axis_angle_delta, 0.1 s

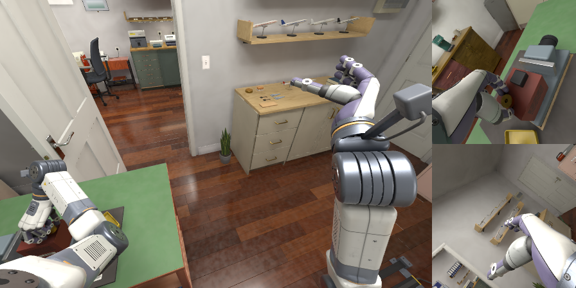R 539 -68 665, 73 66 17, 63 -75 20, 96, tips 15 -12 123, 21 106 124, 4 106 125, -13 107 122, -28 104 102. L 235 667 158, 0 0 -100, 100 -1 0, 35, tips 15 -21 125, 24 -72 126, 6 -72 125, -10 -40 66, -21 -40 59. Base. Camera 130 26 778, 74 23 -63, 30 -96 0

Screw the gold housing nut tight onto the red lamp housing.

right position: 0.1 -0.1 0.0
left position: 0.1 -0.1 -0.1; rotation: -0.33 0.48 -0.81 0.2; gripper: 2.8; thumb: 0.0 -0.7 0.0; index: 0.0 0.6 0.0; middle: 0.0 0.5 0.0; ring: 0.0 0.0 -0.1; little: 0.0 0.0 -0.1
base: 0.0 0.0 0.0
